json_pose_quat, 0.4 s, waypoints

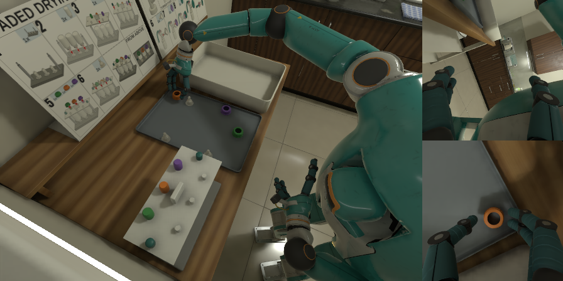R 536 -549 36, 26 18 -95, 57 -82 0, 53, tips 0 -35 145, 12 34 146, -12 34 147. L 159 -140 45, -31 -94 -12, -40 1 92, 126, tips 0 75 145, 12 -74 147, -12 -74 147. Base. Camera 472 116 630, -8 -56 -82, -100 8 4
{"right": {"position": [0.536, -0.549, 0.036], "rotation": [0.049, -0.941, -0.295, -0.156], "gripper": 0.053, "thumb": [0.000, -0.035, 0.145], "index": [0.012, 0.034, 0.146], "middle": [-0.012, 0.034, 0.147]}, "left": {"position": [0.159, -0.140, 0.045], "rotation": [0.662, 0.703, -0.259, 0.024], "gripper": 0.126, "thumb": [0.000, 0.075, 0.145], "index": [0.012, -0.074, 0.147], "middle": [-0.012, -0.074, 0.147]}, "base": [0.000, 0.000, 0.000]}

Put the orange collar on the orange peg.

{"right": {"position": [0.537, -0.549, 0.026], "rotation": [0.048, -0.942, -0.295, -0.156], "gripper": 0.030, "thumb": [0.000, -0.026, 0.145], "index": [0.012, 0.025, 0.146], "middle": [-0.012, 0.025, 0.147]}}
